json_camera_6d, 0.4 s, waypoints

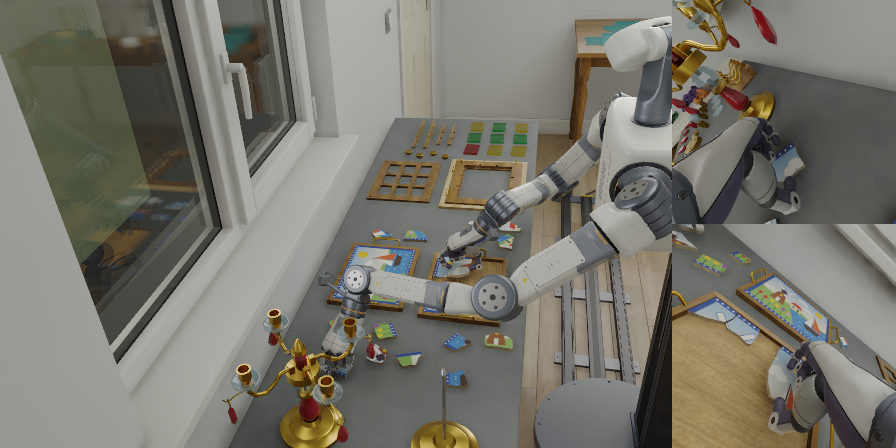R 350 130 1818, 8 87 48, -97 -5 25, 29, tips 16 18 107, 16 78 108, 6 45 63, -11 43 56, -22 42 51. L 7 341 1560, 9 84 53, 57 -48 66, 33, tips 16 -14 109, 15 -80 110, 6 -43 74, -10 -40 66, -21 -39 60. Base. Camera 1126, -9 -84 -53
{"right": {"position": [0.350, 0.130, 1.818], "rotation": [-0.242, 0.482, -0.842, -0.967, -0.049, 0.250], "gripper": 0.029, "thumb": [0.016, 0.018, 0.107], "index": [0.016, 0.078, 0.108], "middle": [0.006, 0.045, 0.063], "ring": [-0.011, 0.043, 0.056], "little": [-0.022, 0.042, 0.051]}, "left": {"position": [0.007, 0.341, 1.560], "rotation": [-0.814, -0.241, 0.528, 0.573, -0.479, 0.664], "gripper": 0.033, "thumb": [0.016, -0.014, 0.109], "index": [0.015, -0.080, 0.110], "middle": [0.006, -0.043, 0.074], "ring": [-0.010, -0.040, 0.066], "little": [-0.021, -0.039, 0.060]}, "base": [0.000, 0.000, 0.000]}

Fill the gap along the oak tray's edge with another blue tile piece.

{"right": {"position": [0.350, 0.130, 1.818], "rotation": [-0.242, 0.482, -0.842, -0.967, -0.049, 0.250], "gripper": 0.014, "thumb": [0.016, 0.030, 0.104], "index": [0.018, 0.065, 0.104], "middle": [0.006, 0.045, 0.063], "ring": [-0.011, 0.043, 0.056], "little": [-0.022, 0.042, 0.051]}, "left": {"position": [0.008, 0.349, 1.566], "rotation": [-0.814, -0.242, 0.528, 0.574, -0.478, 0.665], "gripper": 0.033, "thumb": [0.015, -0.013, 0.109], "index": [0.015, -0.080, 0.110], "middle": [0.006, -0.043, 0.074], "ring": [-0.010, -0.040, 0.066], "little": [-0.021, -0.039, 0.059]}, "base": [0.000, 0.000, 0.000]}
